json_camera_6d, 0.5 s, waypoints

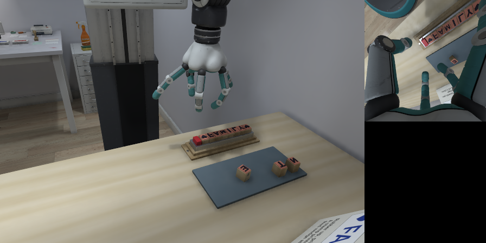R 49 -57 616, -4 85 52, 41 49 -77, 68, tips 0 -53 147, 111 -36 130, 22 30 147, -21 30 147, -111 -36 130. Camera 441, 4 -85 -52
{"arm": {"position": [0.049, -0.057, 0.616], "rotation": [0.909, -0.185, 0.374, 0.415, 0.491, -0.766], "gripper": 0.068, "thumb": [0.000, -0.053, 0.147], "index": [0.111, -0.036, 0.130], "middle": [0.022, 0.030, 0.147], "ring": [-0.021, 0.030, 0.147], "little": [-0.111, -0.036, 0.130]}}

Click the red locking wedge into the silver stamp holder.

{"done": true}
